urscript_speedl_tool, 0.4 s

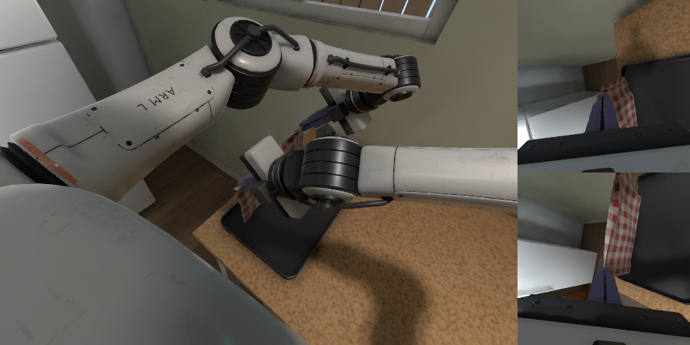R -28 363 303, -42 73 54, 60 67 -45, 2. L 135 362 522, -46 73 51, 59 68 -44, 3. Base. Camera 1336, 0 73 68, 100 0 0

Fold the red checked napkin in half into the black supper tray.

speedl(in_tool([-0.008, 0.069, 0.108, -0.01, 0.07, 0.08]), a=5) # right
rq_move(248) # right
speedl(in_tool([-0.002, 0.089, 0.089, -0.02, 0.11, 0.07]), a=5) # left
rq_move(245) # left
set_base([0.000, 0.000, 0.000])
